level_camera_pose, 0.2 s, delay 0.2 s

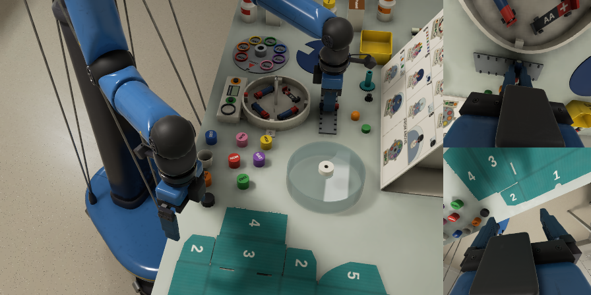R -122 969 692, 0 100 0, -45 0 -89, 94. L 218 1092 1110, 0 100 0, 15 0 99, 13. Base. Camera 1113, -4 75 66, 100 5 0
R470742423500600500455500411094 L555773528500600500515500599013 B500500500

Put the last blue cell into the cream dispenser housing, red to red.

L555766528500600500512500599008
